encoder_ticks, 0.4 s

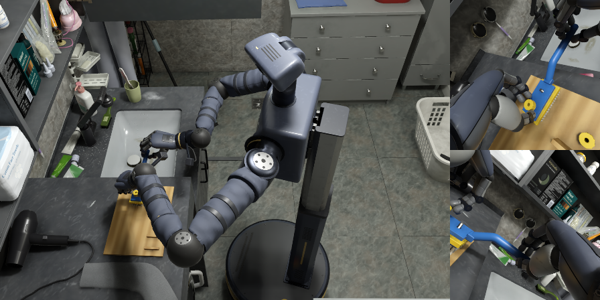R joints 60 9 -86 111 -15 -86 78, 518 116 1098, 63 14 -77, 73 23 64, 9, tips 15 34 125, 21 59 125, 3 58 124, -13 55 121, -27 57 109. L joints 107 74 -114 122 68 -51 39, 492 276 1092, -1 0 -100, -95 31 1, 22, tips 15 -28 124, 24 -66 125, 6 -65 125, -10 -40 65, -21 -40 59. Torso joints 806. Base. Camera -105 980 2323, 22 -60 -77, -95 -30 -3
2725,2150,1065,3314,1878,1066,2931,9,15,34,125,21,59,125,3,58,124,-13,55,121,-27,57,109,3271,2886,756,3441,2826,1469,2493,22,15,-28,124,24,-66,125,6,-65,125,-10,-40,65,-21,-40,59,806,0,0,2048

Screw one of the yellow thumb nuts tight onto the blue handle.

2723,2151,1063,3313,1874,1069,2934,0,15,49,120,21,52,122,4,53,122,-13,54,121,-27,57,109,3098,2778,931,3489,2615,1106,3071,18,15,-32,124,24,-63,125,6,-60,125,-10,-41,66,-21,-39,59,809,0,0,2048
